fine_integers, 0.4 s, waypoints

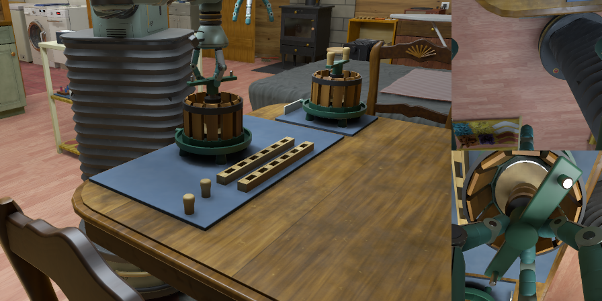R 381 -326 924, 1 -4 -100, -70 71 -3, 25, tips 0 -28 146, 15 9 144, -13 9 144. L 413 197 1044, 0 0 -100, 0 -100 0, 142, tips 0 82 147, 71 -41 147, -71 -41 147. Base. Camera 664 -1477 1186, -19 91 -37, 98 20 -1
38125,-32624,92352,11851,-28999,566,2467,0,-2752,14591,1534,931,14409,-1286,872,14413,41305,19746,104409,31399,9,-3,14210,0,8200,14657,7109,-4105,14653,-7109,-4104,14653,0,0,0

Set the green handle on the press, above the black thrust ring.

38364,-32545,92049,7097,-30461,564,983,0,676,12597,-451,-1697,12408,331,-1543,12808,41332,19714,104401,31408,9,-30,14210,0,8202,14656,7109,-4105,14653,-7109,-4104,14653,-3,0,-3
